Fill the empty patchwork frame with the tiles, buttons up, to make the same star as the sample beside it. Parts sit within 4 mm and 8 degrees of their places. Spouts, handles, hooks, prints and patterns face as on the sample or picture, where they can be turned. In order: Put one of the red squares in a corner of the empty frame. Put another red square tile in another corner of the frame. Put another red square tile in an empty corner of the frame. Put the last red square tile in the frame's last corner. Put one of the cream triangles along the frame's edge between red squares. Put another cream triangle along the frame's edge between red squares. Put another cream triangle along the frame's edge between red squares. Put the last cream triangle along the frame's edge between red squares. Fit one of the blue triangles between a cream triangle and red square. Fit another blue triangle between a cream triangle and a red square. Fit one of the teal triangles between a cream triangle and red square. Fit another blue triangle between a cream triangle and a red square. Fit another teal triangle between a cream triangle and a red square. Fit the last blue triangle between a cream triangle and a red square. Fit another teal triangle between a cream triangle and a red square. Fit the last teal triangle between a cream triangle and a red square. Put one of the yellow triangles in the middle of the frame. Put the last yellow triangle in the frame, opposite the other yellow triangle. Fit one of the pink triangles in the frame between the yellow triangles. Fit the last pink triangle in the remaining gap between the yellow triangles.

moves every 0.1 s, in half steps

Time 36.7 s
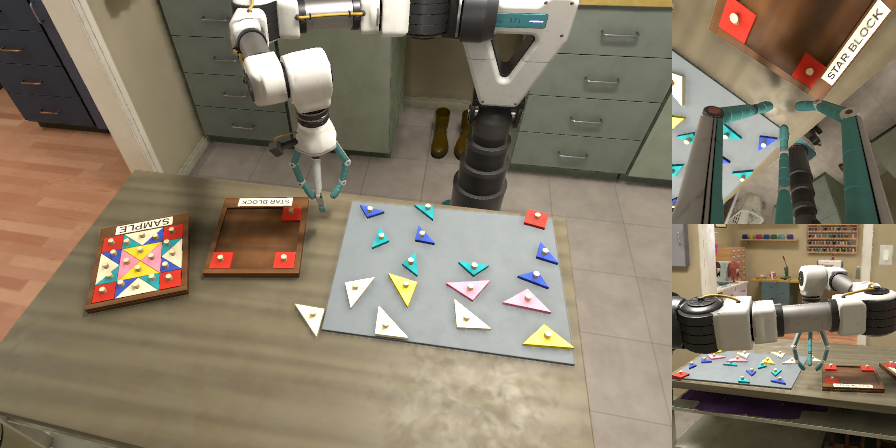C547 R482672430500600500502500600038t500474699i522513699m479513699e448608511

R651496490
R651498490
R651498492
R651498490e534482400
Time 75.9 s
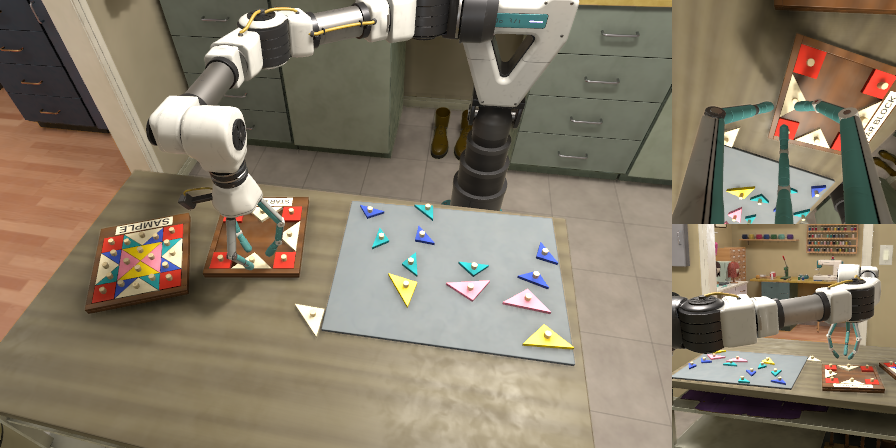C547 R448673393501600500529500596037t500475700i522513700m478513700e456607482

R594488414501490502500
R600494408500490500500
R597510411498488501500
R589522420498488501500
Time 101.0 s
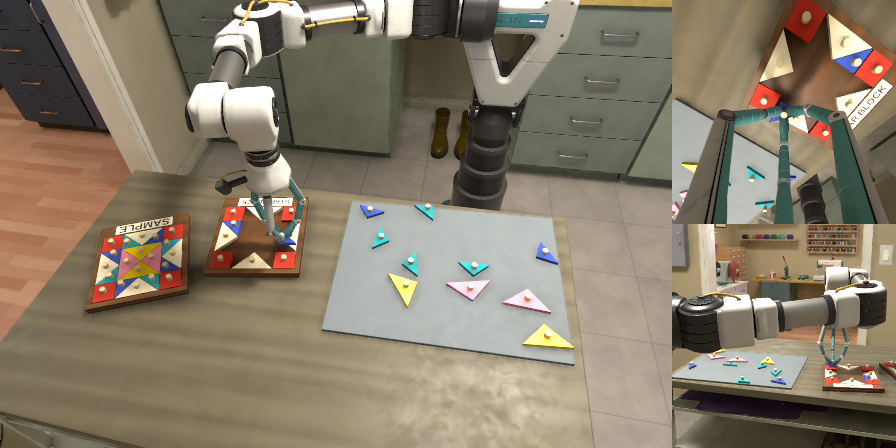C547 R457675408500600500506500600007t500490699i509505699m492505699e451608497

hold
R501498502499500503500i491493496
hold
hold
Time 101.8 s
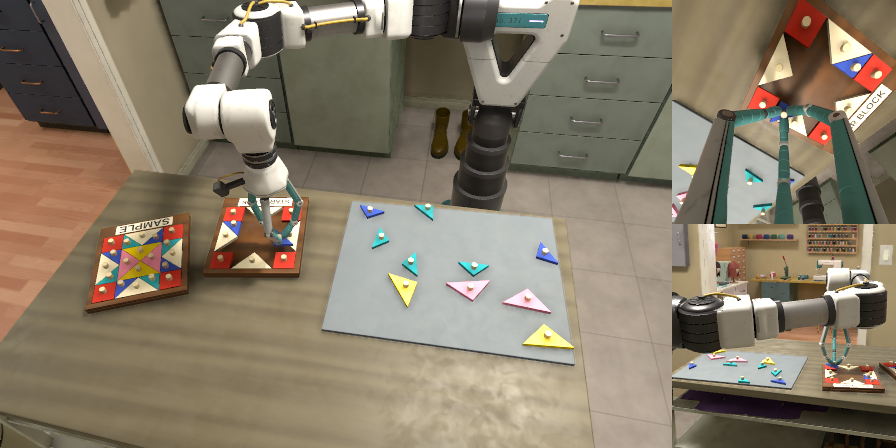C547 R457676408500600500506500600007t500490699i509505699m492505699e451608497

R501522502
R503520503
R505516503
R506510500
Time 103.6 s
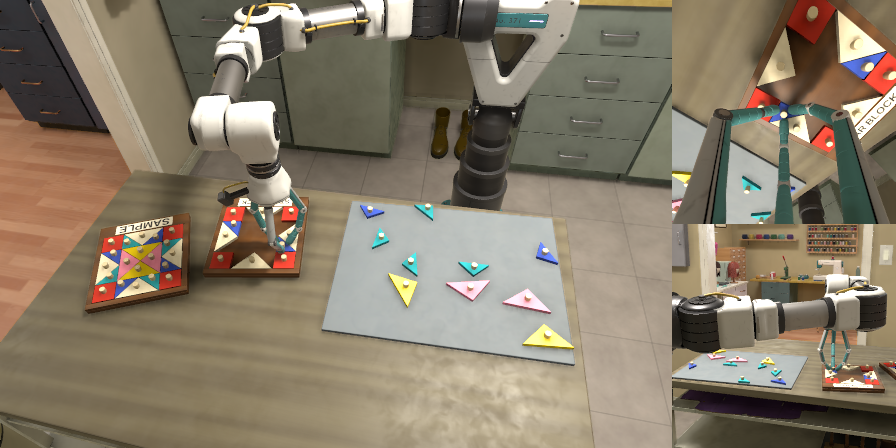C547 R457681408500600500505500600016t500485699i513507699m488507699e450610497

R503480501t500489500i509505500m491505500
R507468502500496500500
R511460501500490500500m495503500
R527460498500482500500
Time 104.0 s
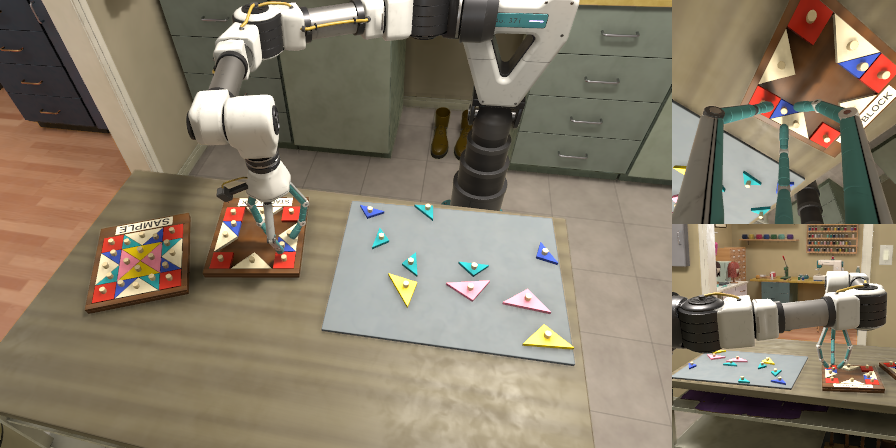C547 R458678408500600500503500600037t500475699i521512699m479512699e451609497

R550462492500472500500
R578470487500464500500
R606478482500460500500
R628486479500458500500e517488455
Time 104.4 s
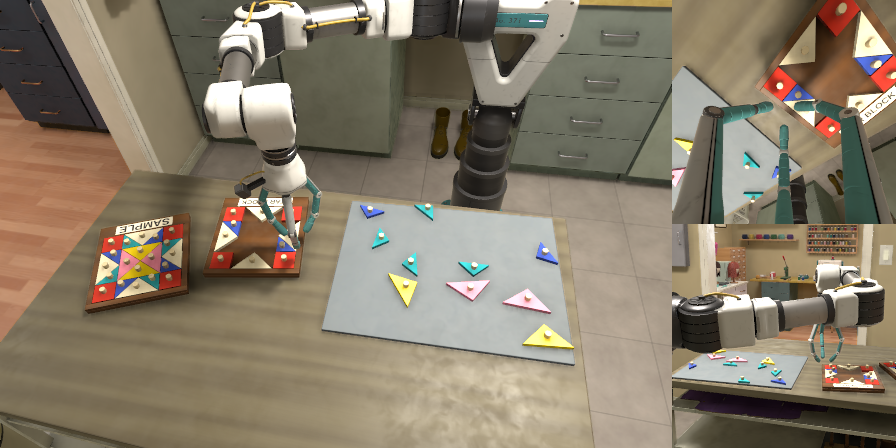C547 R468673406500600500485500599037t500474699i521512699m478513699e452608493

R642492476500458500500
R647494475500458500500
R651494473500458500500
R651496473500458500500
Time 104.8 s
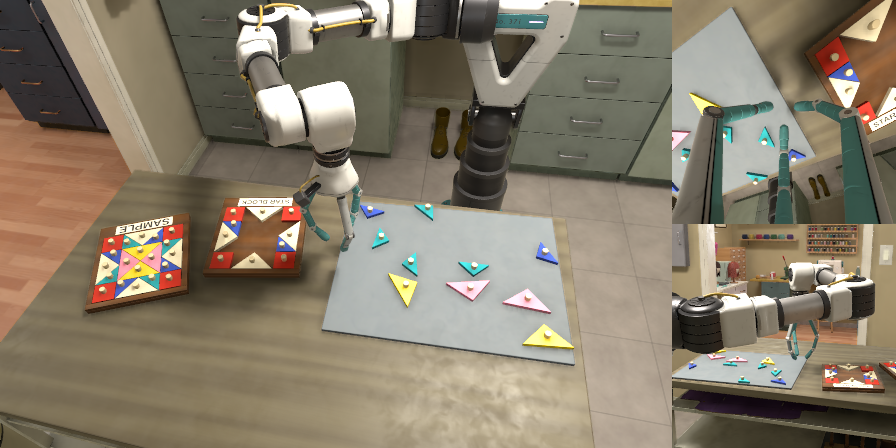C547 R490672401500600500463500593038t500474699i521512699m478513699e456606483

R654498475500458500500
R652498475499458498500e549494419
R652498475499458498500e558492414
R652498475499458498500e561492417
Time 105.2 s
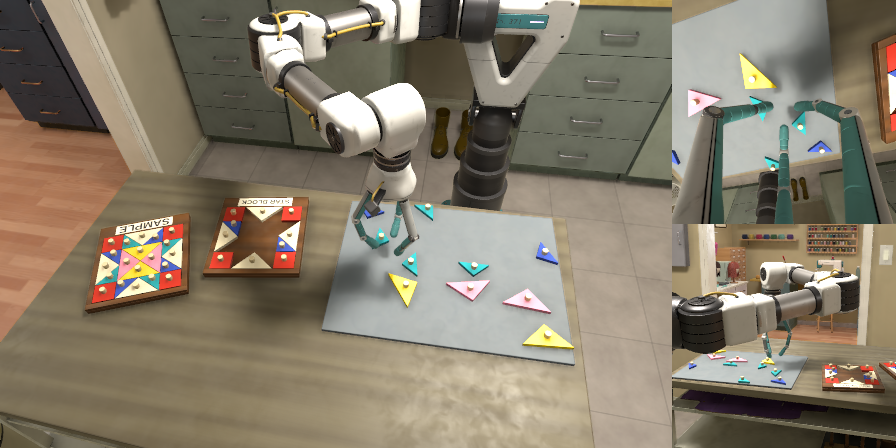C547 R515672397500600500442500581038t500474699i521512699m478513699e464604469

R651498473500458500500
R646504475500458500500
R637512476500460500500
R618522482499460498500
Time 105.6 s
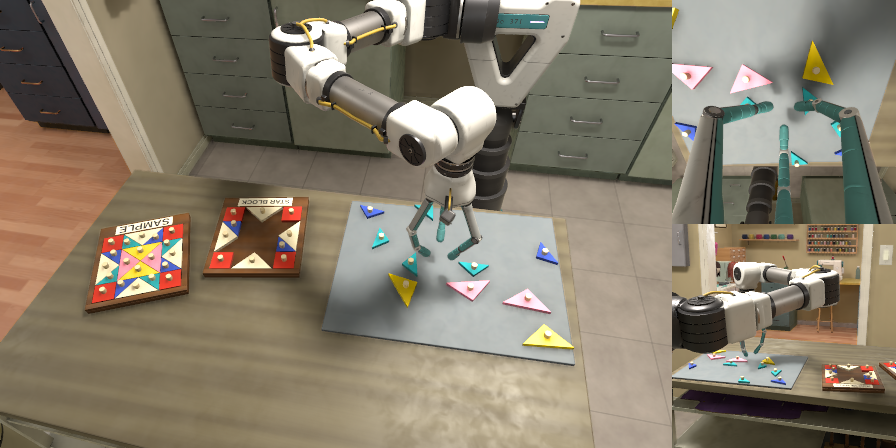C547 R538673392499600500425499566038t500474699i521512699m478513699e476603455

R596526485499462498500
R570526489499466498500
R549522494500474500500
R528516497500484500500
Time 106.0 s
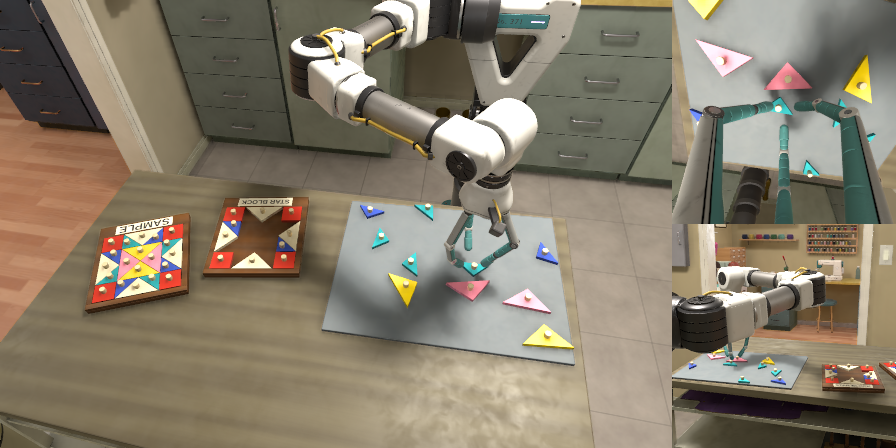C547 R551677390500600500413500550038t500474699i521512699m478513699e484606448

hold
hold
hold
hold
R504508501t500505500i496498500m504497500
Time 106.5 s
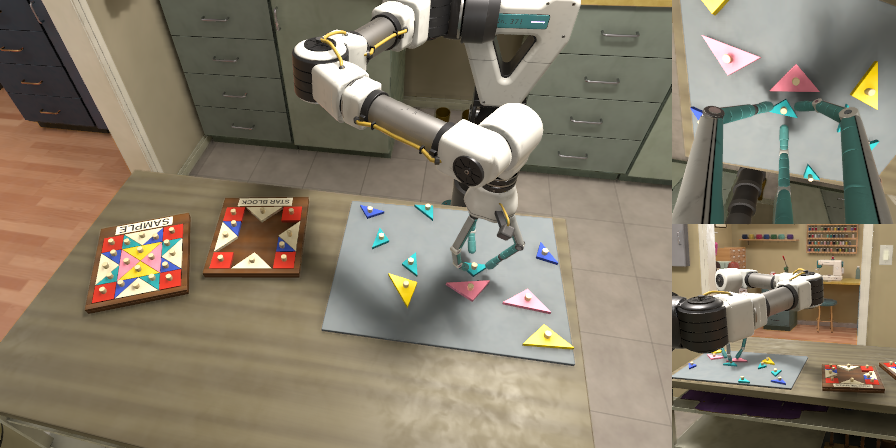C547 R552679390500600500412500547038t500474699i521512699m478513699e485606447

R504518501t500510500i491495500m509495500
R503522501t500511500i490494500m510494500
R503518501t500510500i491495500m509495500
Rt500503499i495497498m505497498
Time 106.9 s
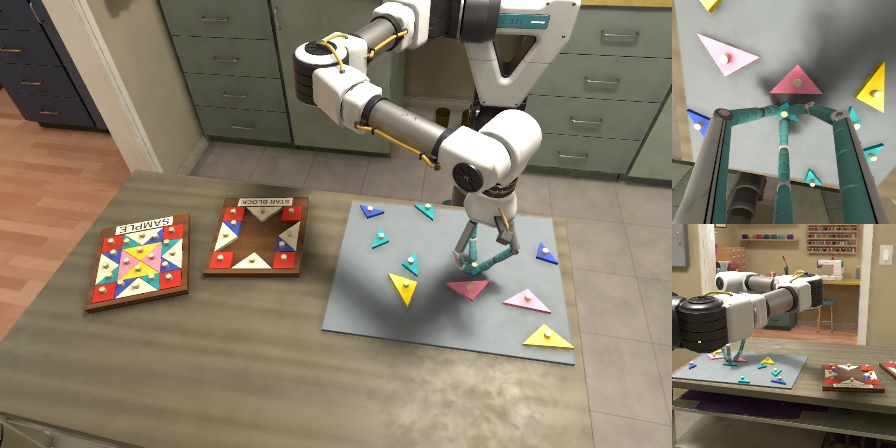C547 R553682389500600500412500547012t500487699i511506699m489506699e485608446

R503504501t500501500i499500500m501500500
Rt500501500i499499500m501499500
Rt500506499i494496498m506496498
Rt500508497i490494496m510494496
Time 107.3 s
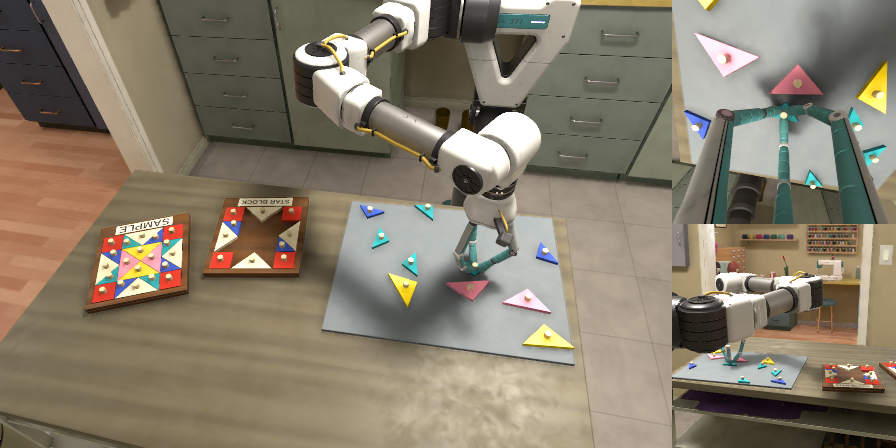C547 R553683389500600500412500547008t500489699i509505699m491505699e485608446

hold
Rt500506498
hold
hold
R503486501
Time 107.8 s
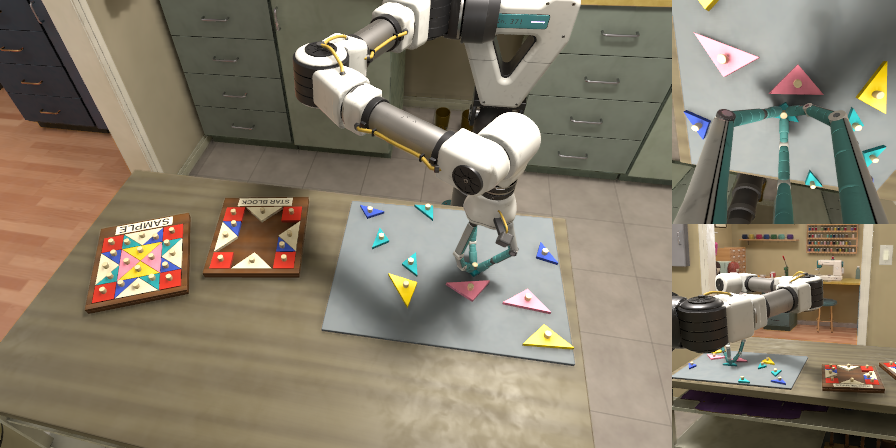C547 R553683389500600500412500547007t500490698i508505698m491505698e485608446

R501472502
R497460503500502500500
R490454508500506500500
R471458514500510500500
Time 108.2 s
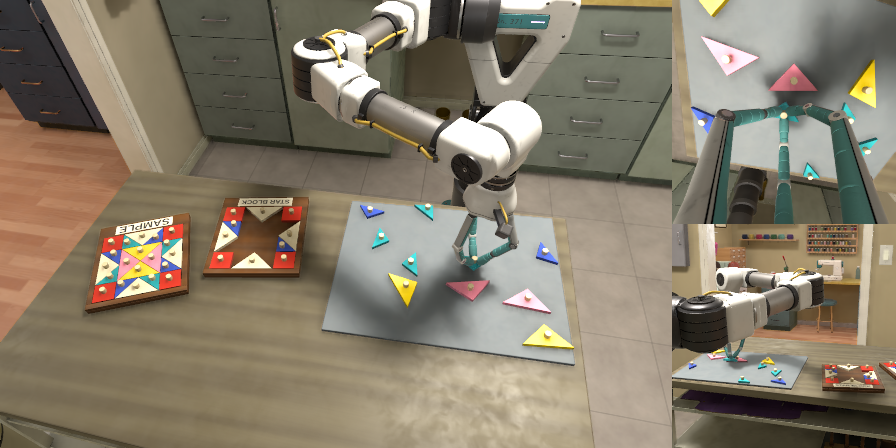C547 R551677390500600500413500549007t500490698i508505698m491505698e484606447

R450464521500514500500e459480537
R421472530500516500500
R401480537500518500500
R385488542500518500500
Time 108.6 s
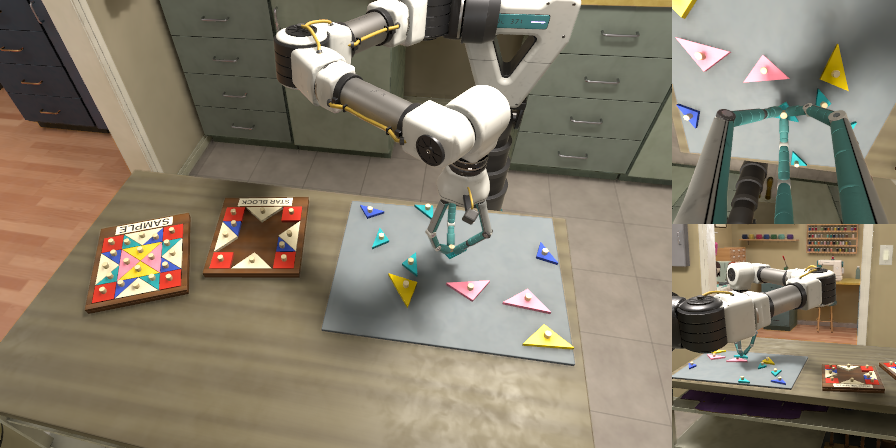C547 R539673394500600500417500556007t500490698i508505698m491505698e476603454

R377494547500518500500
R373496548501518502500
R371498549501518502500
R370498547501518502500
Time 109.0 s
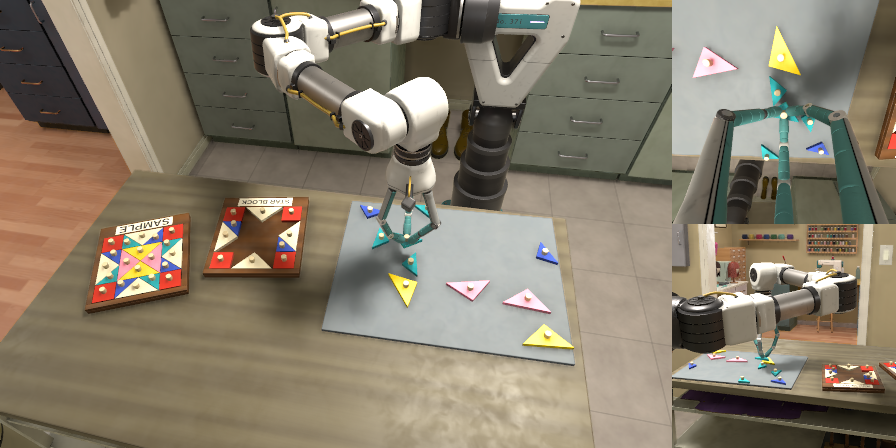C547 R518673402500600500423500564007t500490698i508505698m491505698e464605469

R370498547501518502500e442506599
R371498549500518500500
R373496548500518500500
R373498548503518501500
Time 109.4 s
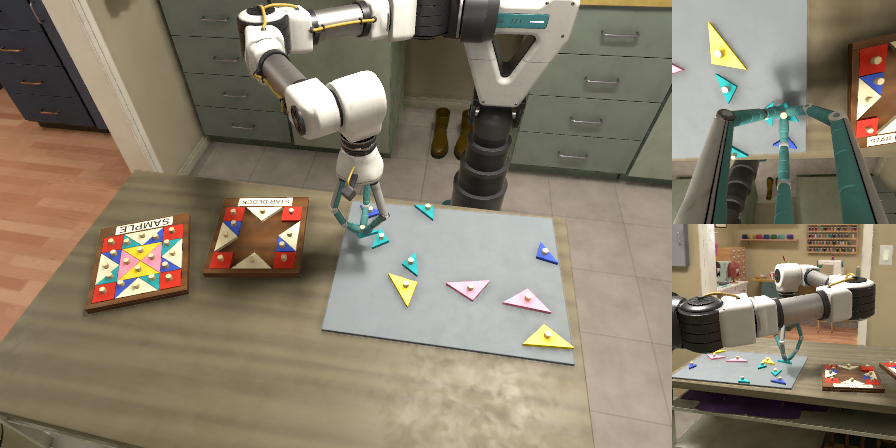C547 R496673409501600500430501572007t500490698i508505698m491505698e455606485

R370498547501518502500
R370498547501518502500
R371496549501518502500
R371496549501518502500
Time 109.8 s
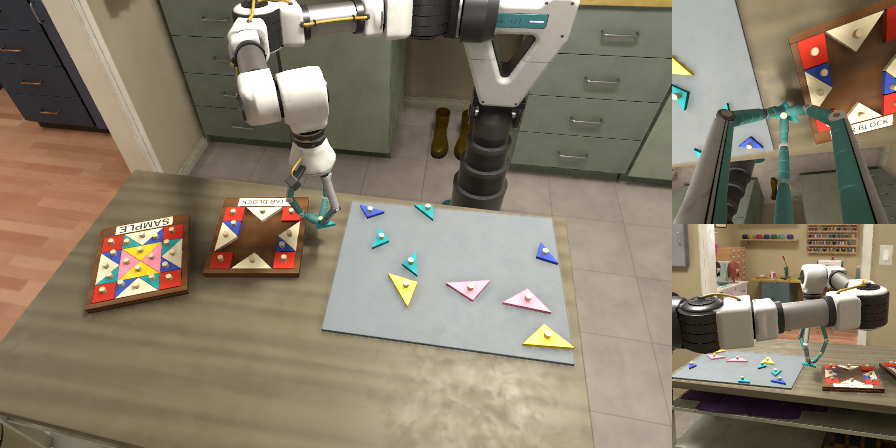C547 R475673417500600500438500578007t500490698i508505698m491505698e450608500

R372496546501520502500
R373498548500520500500e487504570
R373498548500518500500
R380502546501518502500
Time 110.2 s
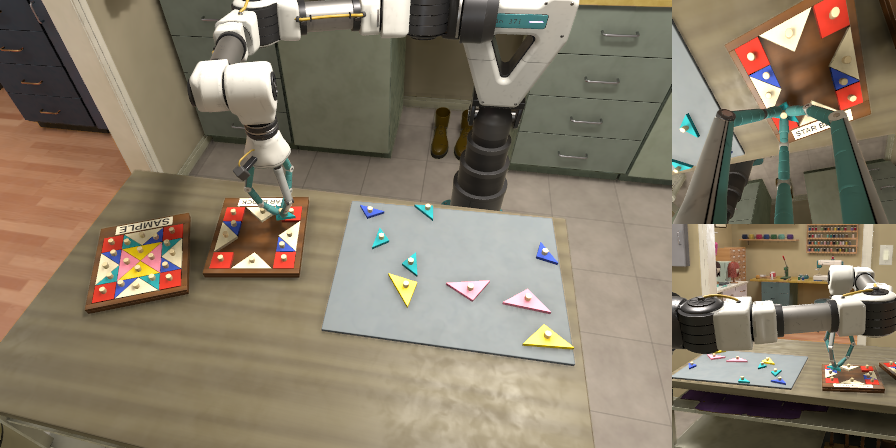C547 R454673424501600500447500585007t500490698i508505698m491505698e448610511

R391506540501518502500
R410510534501518502500
R429512528501516502500
R452510520501512502500
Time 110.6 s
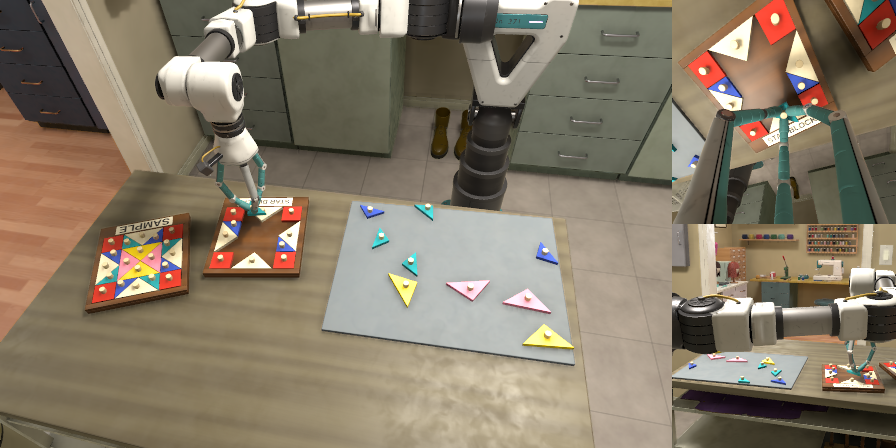C547 R439675429500600501455500589007t500490698i508505698m491505698e447611517

R470508512499508503500
hold
hold
R501498502500502500500
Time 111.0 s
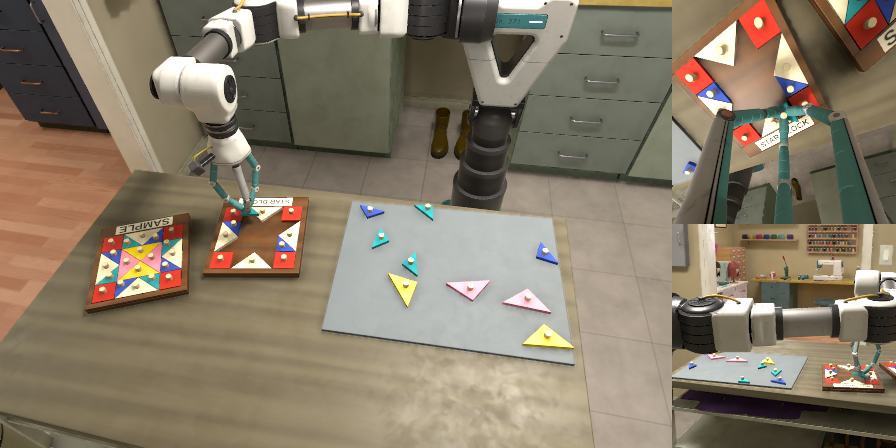C547 R436676430500600500457500590007t500490698i508505698m491505698e447611519

Ri491496497
hold
hold
R503504503
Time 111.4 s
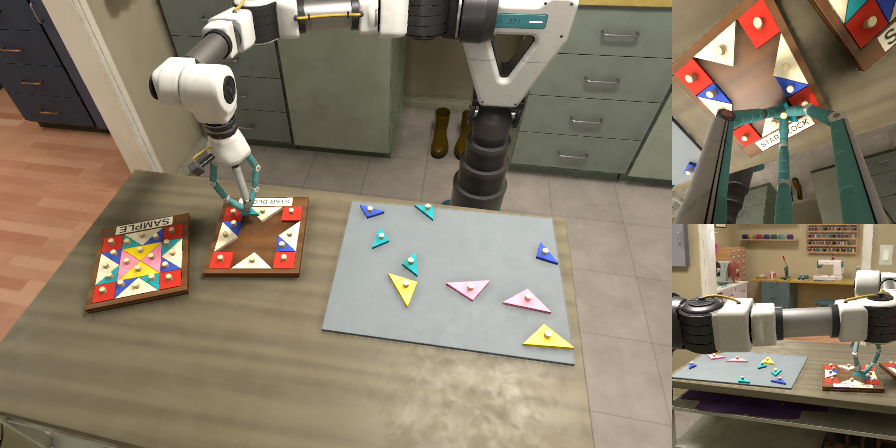C547 R436676430500600500458500591007t500490698i508505698m491505698e447611519

R503514501500502500500
R503520501
R503522501
R503518503
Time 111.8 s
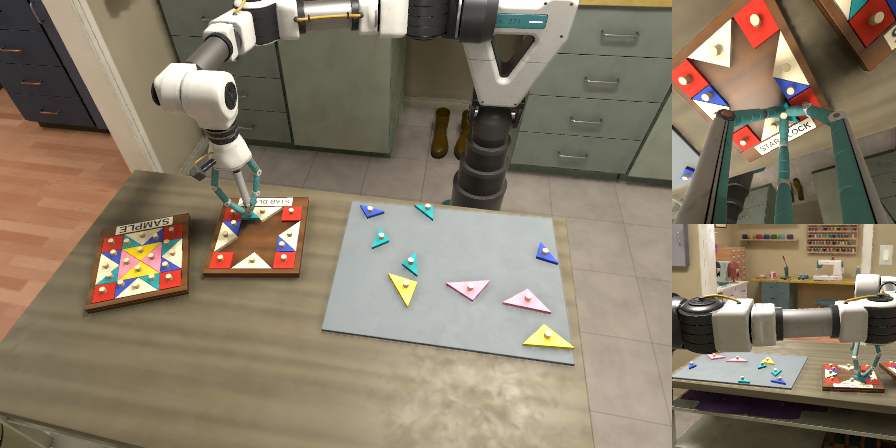C547 R436679430500600501459500591007t500490698i508505698m491505698e447612519

R502514506
R502508506
R504506505
R503502503
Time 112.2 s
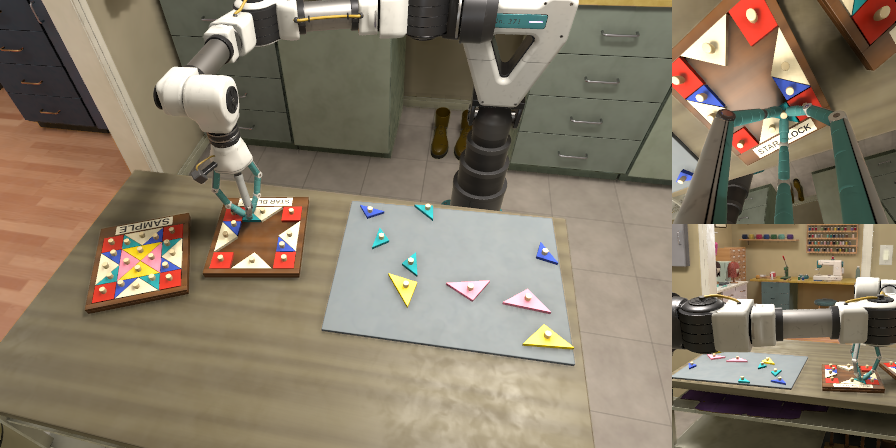C547 R436681431500600500459500591007t500490698i508505698m491505698e447613519

hold
hold
hold
Rt500503499i496498498m505498498
Rt500501500i500500501m500500501
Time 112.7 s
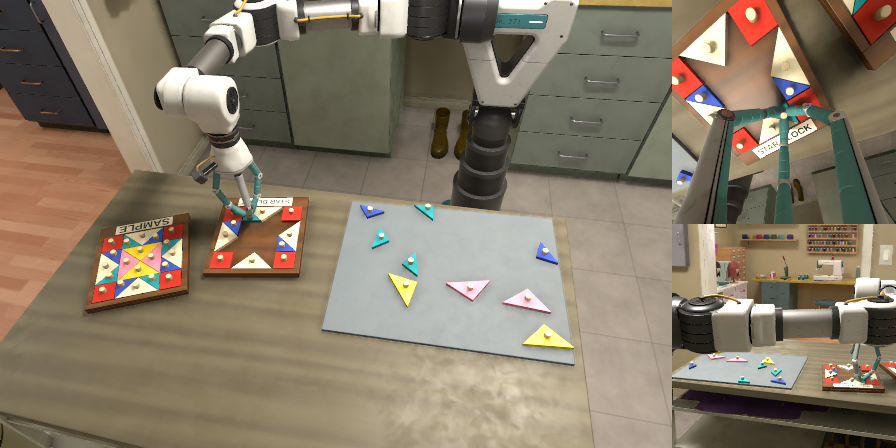C547 R436682431500600500459500591008t500490698i509505699m491505699e447613519

Rt500499500i501500500m499500500
Rt500498500i501501500m499501500
Rt500498499i502501499m498501499
Rt500499500
Rt500499500i502501500m498501500
Rt500498501i502501501
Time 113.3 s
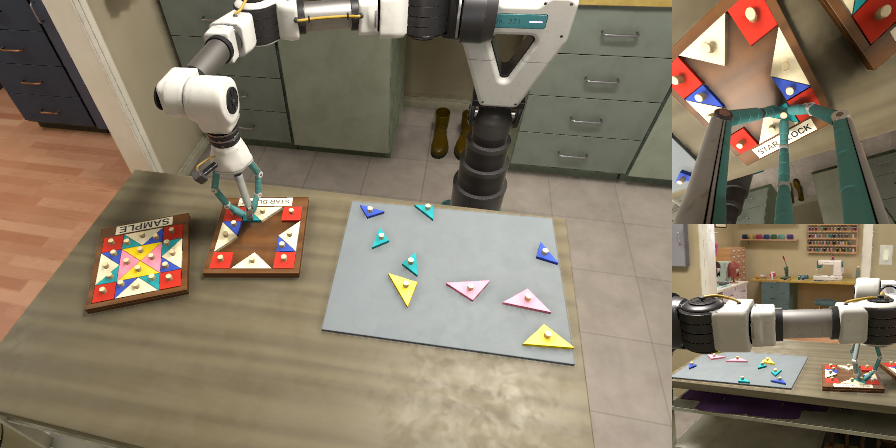C547 R436682431500600500459500591014t500487699i512507698m488507698e447613520

R503490501t500492501i507504501m494504501
R503480501t500489501i510506501m490505501
R507468502t500491500
R511460501498502501500
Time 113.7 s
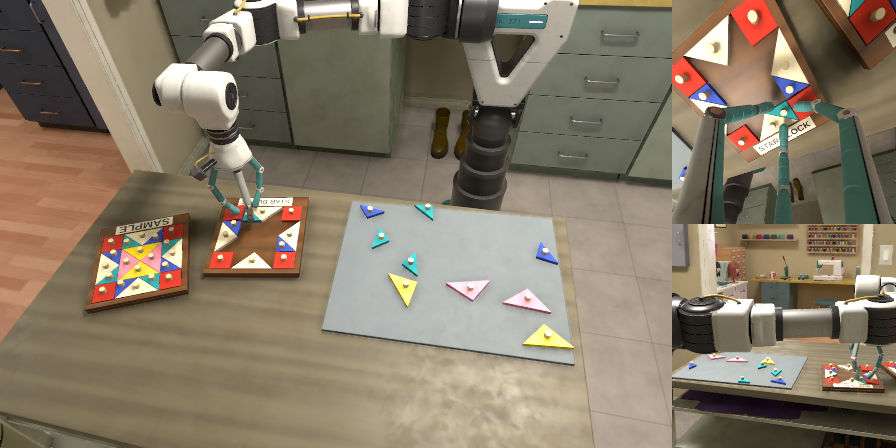C547 R436679431500600500459500591036t500475699i521512700m479512699e447612519

R526458502m499501500
R547462503500504500500
R575470503
R602478502500504500500
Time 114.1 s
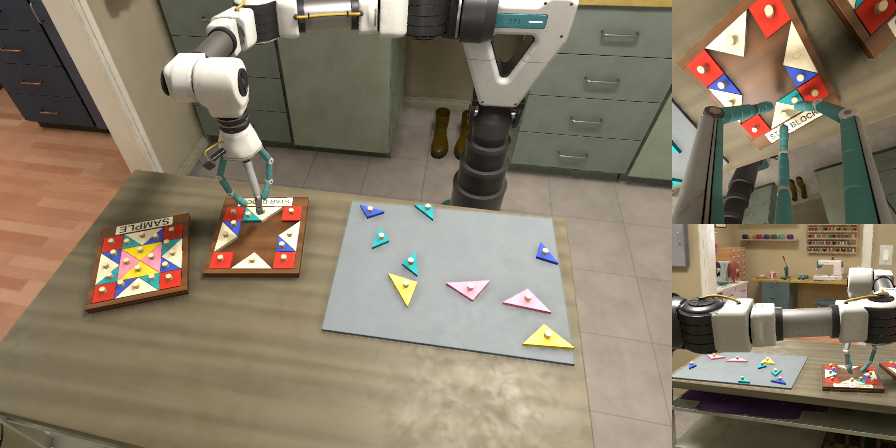C547 R444673431500600500460500592037t500475699i522513700m478512699e447612520

R621484502500504500500
R633490502500504500500e500492487
R642494502500504500500
R644496503499504498500
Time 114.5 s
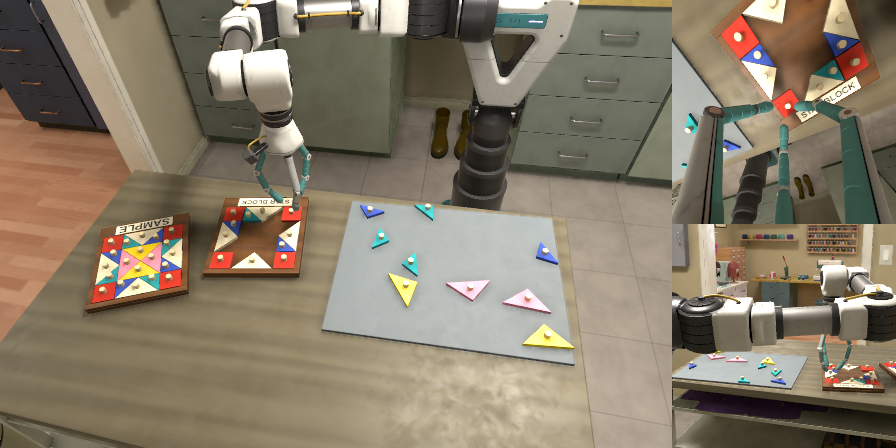C547 R465672431499600500462500593037t500475699i522513700m478512699e447611518

R644498503501504497500
R644498503501504497500
R640504504502504499500
R632512503500504500500e508494447
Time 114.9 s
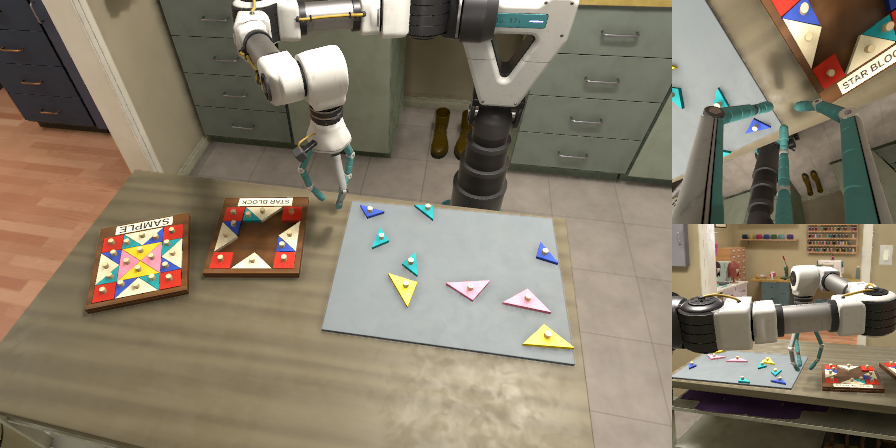C547 R488673431499600500464500593037t500475699i522513700m478512699e448610510

R613522505500504500500e508494453
R592526503499504498500
R568526503
R545522502499502498500
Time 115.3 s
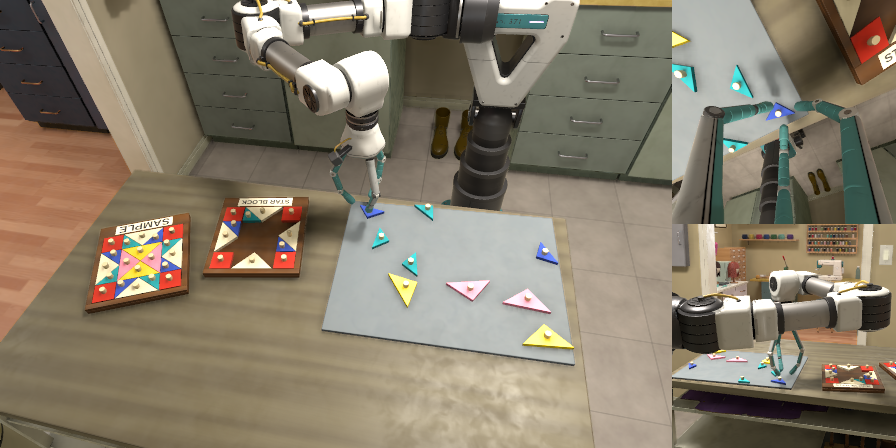C547 R502677431500600500466500594037t500475699i522513700m478512699e449609502

R528516501
hold
hold
hold
hold
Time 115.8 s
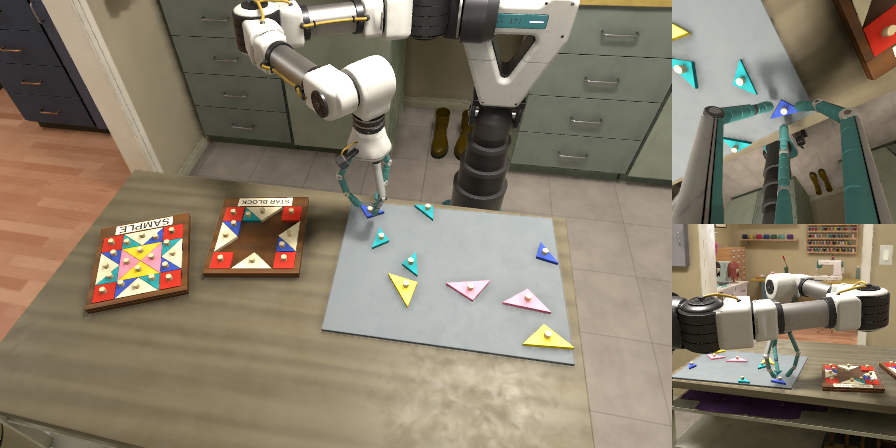C547 R504679431500600500467500594037t500475699i522513700m478512699e450609501

R503508503t500502500i497498500m502499500
R503516503t500508500i493496500m507496500
R503520501t500511500i489494500m510494500
R503518501t500511500i490494500m510494500
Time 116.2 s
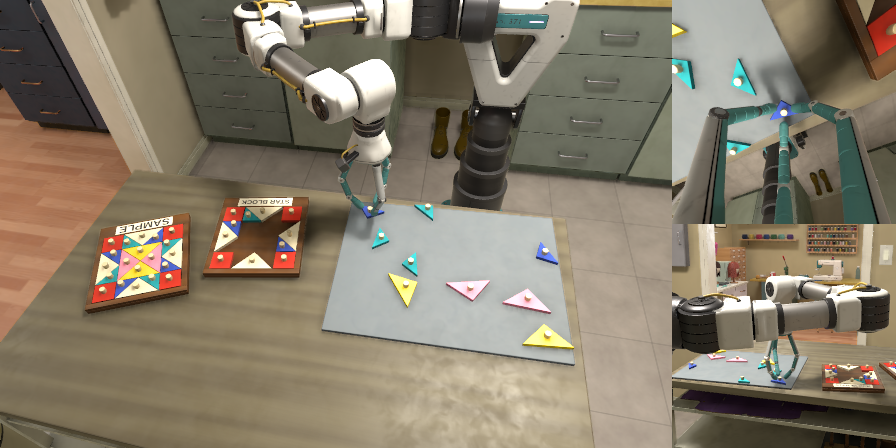C547 R504681431500600500467500594022t500483699i515509700m485509700e449610501

Rt500502500i496498499m504498499
Rt500507498i491495497m509495497
Rt500503500i499499500m502499500
Rt500503499i496498499m503498499
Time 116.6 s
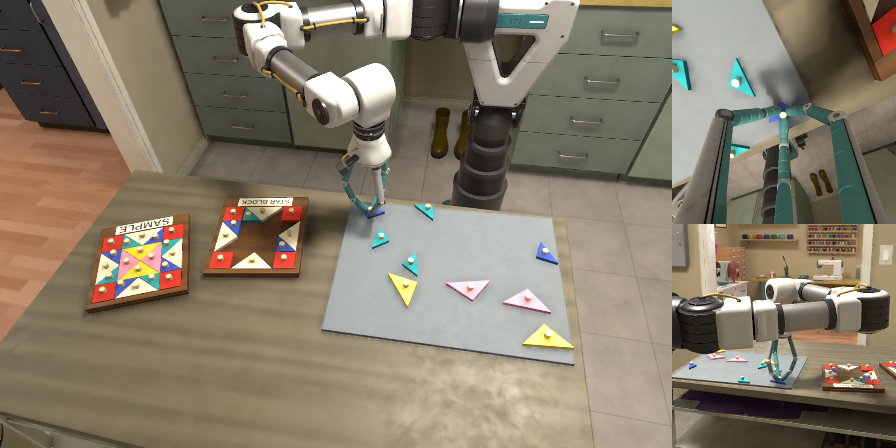C547 R504682431500600500467500594008t500489699i508505699m491505699e449610501

Rt500506498i491495497m509495497
Ri490494496m509494496
Rt500506498
hold
Ri492495497m508496497
hold
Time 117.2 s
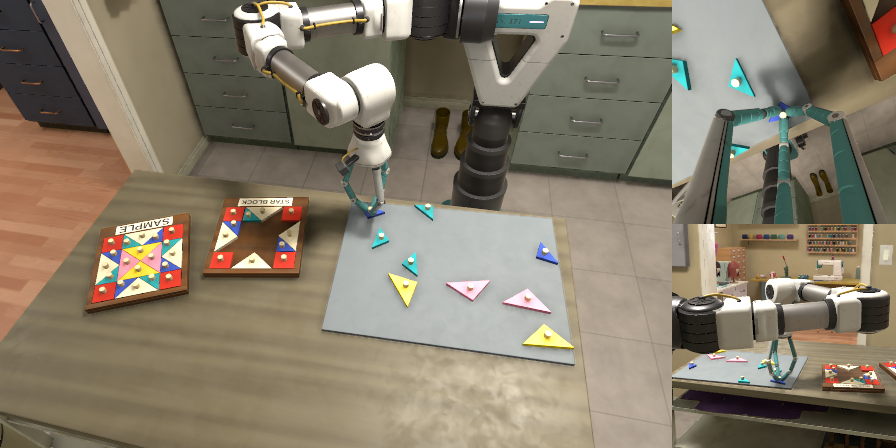C547 R504683431500600500467500594007t500489699i507505699m492505699e449610501

R503492501
R503480501
R501466502500496500500
R496456501500490500500
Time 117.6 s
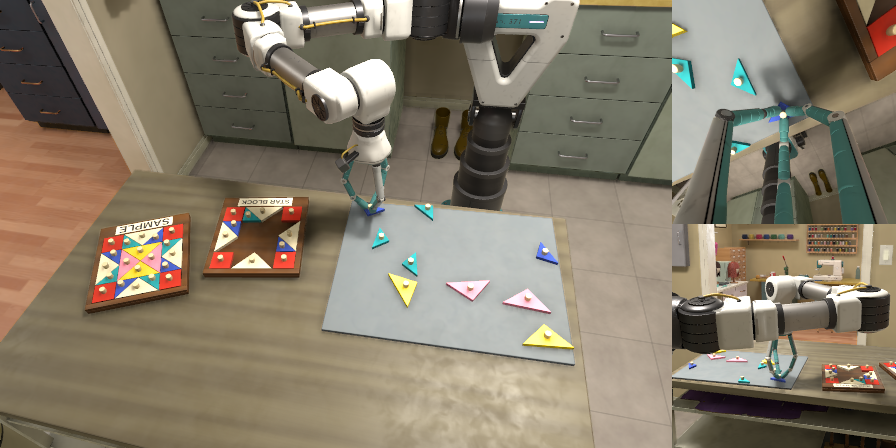C547 R504680431500600500466500594007t500489699i507505699m492505699e449610501

R485454501500478500500
R473460501500468500500
R456468500500458500500
R439476499500454500500
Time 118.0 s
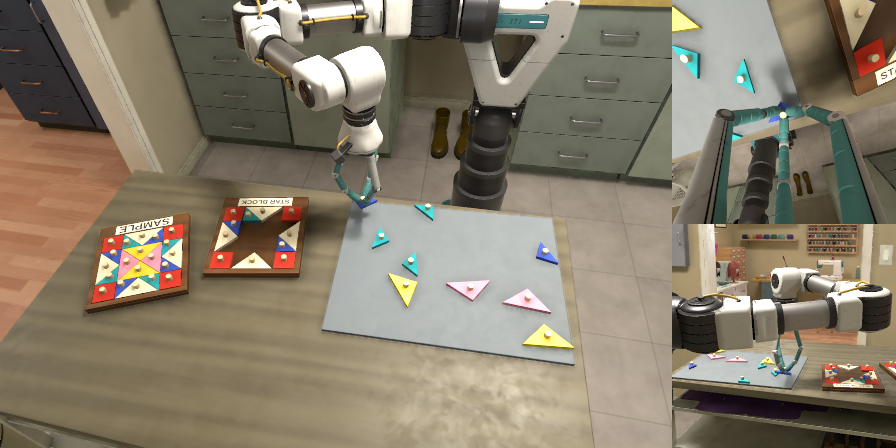C547 R499674431500600500449500586007t500489699i507505699m492505699e449609503

R423484498501452502500
R413492499501452502500
R409496498501452502500e492502547
R409496498500452500500
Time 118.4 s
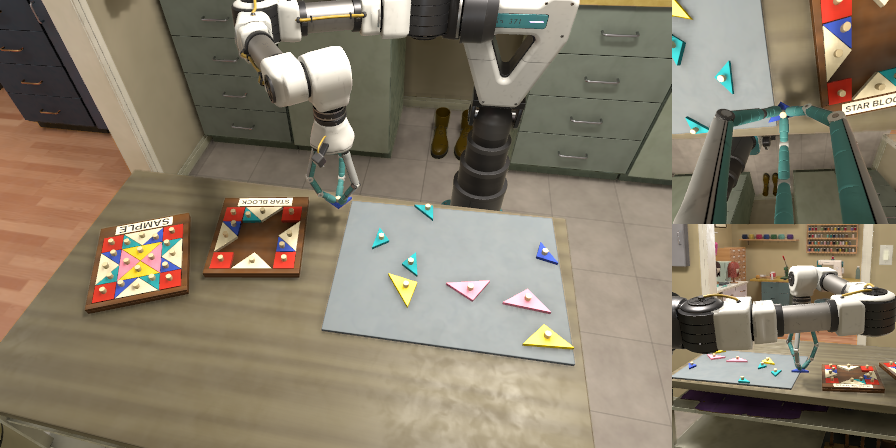C547 R485673431500600500428500570007t500489699i507505699m492505699e448610510

R407496499500452500500
R406498497500450500500
R406498497501450502500
R408498497499450503500
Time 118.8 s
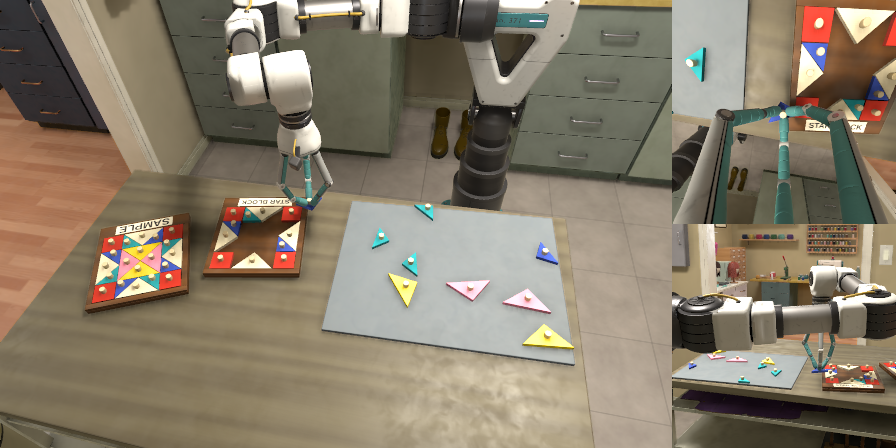C547 R469673430500600500412500548007t500489699i507505699m492505699e447610515

R413500499499452503500
R418504500499452503500
R429508500501452502500
R442512498500454500500
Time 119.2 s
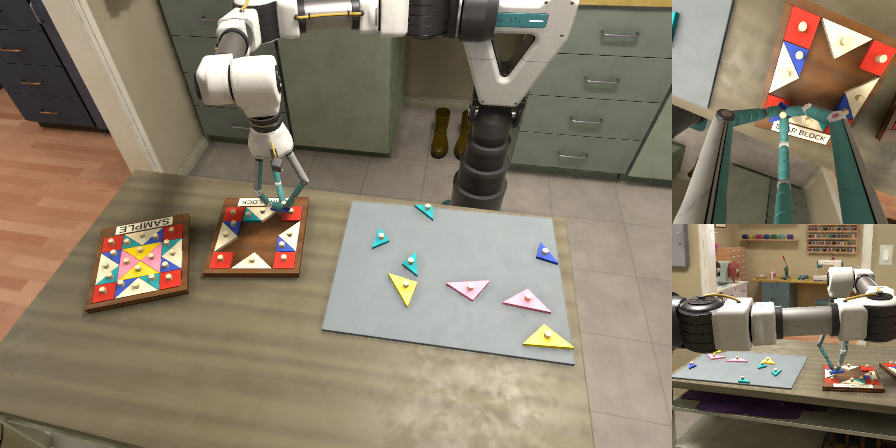C547 R456674430500600500403500523007t500489699i507505699m492505699e447611517

R460512499500460500500
R473508501500470500500
R485504501499480503500
hold
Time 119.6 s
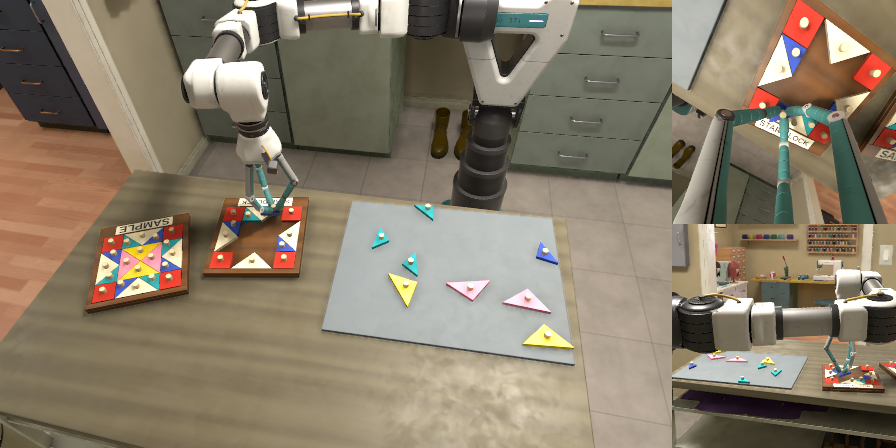C547 R451676429500600500400500507007t500489699i507505699m492505699e447612518

hold
R503498501500500500500
hold
hold
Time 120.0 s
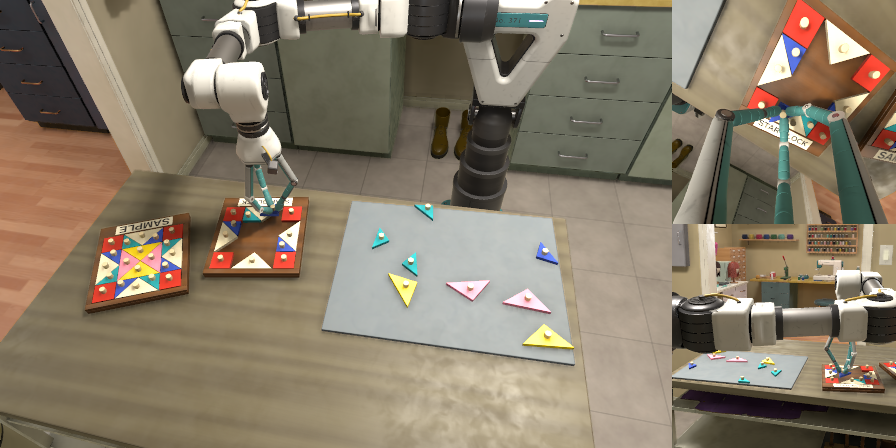C547 R451676429500600500400500506007t500489699i507505699m492505699e447612518

R503506503
R503516503
R503522503
R503522501500498500500
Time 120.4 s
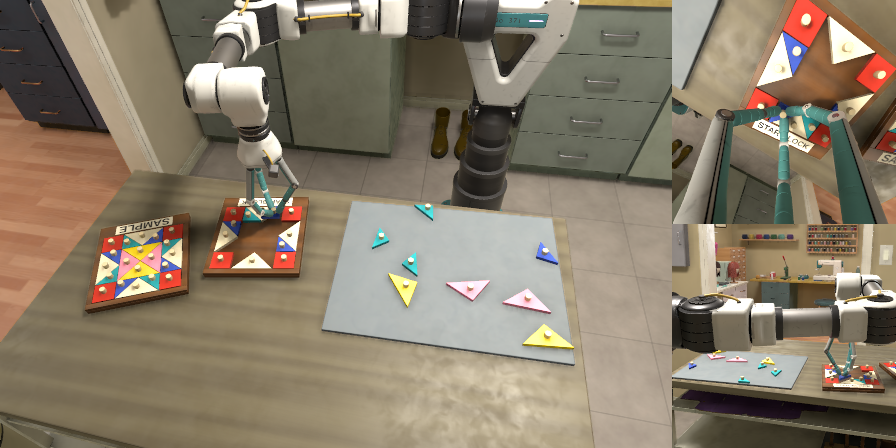C547 R451679429500600500400500506007t500489699i507505699m492505699e447612518

R503518503
R504512505
R504508505i491494496m508495496
R504506505
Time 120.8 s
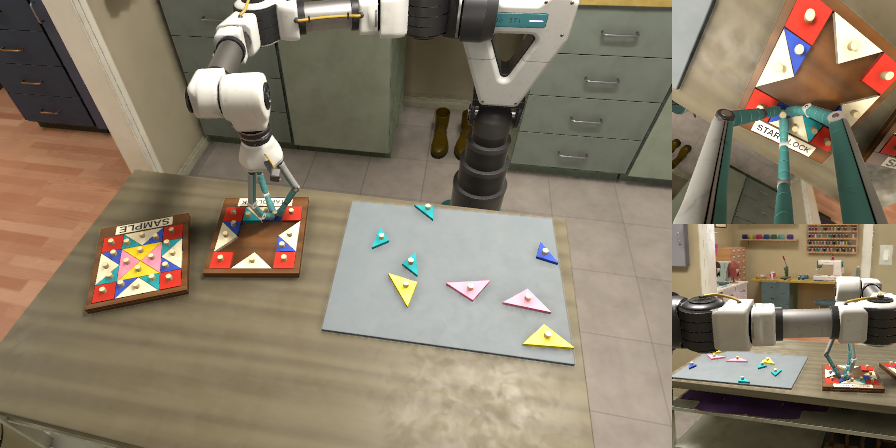C547 R451681430500600500400500505007t500489699i507504699m492505698e447613519

hold
hold
hold
hold
Rt500503499i496497498m504498498
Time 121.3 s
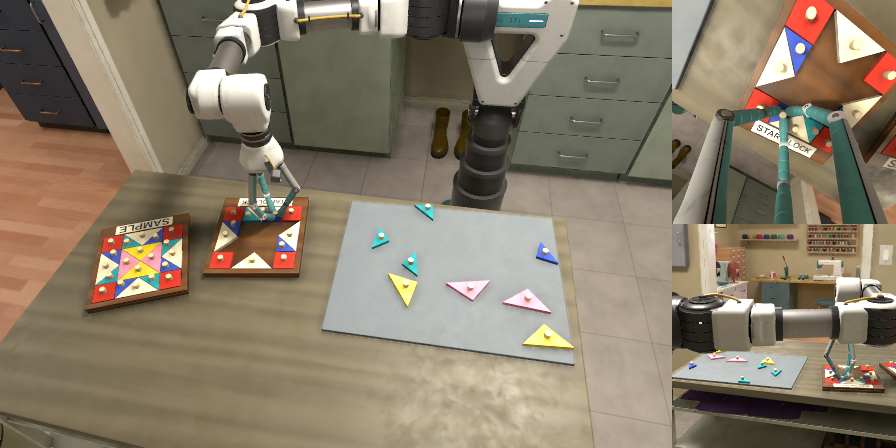C547 R451682430500600500400500505007t500489699i507504699m492505698e447613519

Rt500499500i500500501m501500500
Ri501500500m499500500
Rt500499500i501501500m499501500
Rt500498500i502501500m498501500
